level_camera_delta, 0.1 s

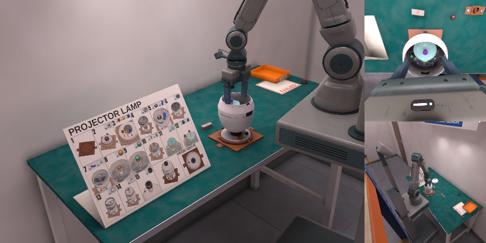R 162 624 1295, 0 100 0, 70 0 72, 85. Base. Camera 790, -2 48 88, 100 5 0

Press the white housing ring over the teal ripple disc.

R500505500500500500509 B500500500
